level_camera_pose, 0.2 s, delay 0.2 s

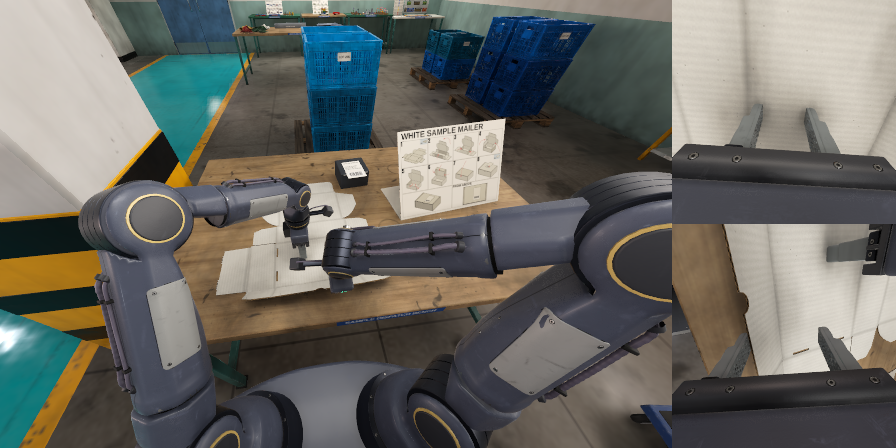R -2 517 310, -7 92 38, -15 -39 91, 78. L -106 577 436, 0 100 1, 16 1 -99, 48. Base. Camera 592, 0 73 68, 100 0 0
R500629328493592538485461591078 L473644359500600501516501401048 B500500500

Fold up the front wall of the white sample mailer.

R499628330490592539485460591077 L474647358500600500516500401049
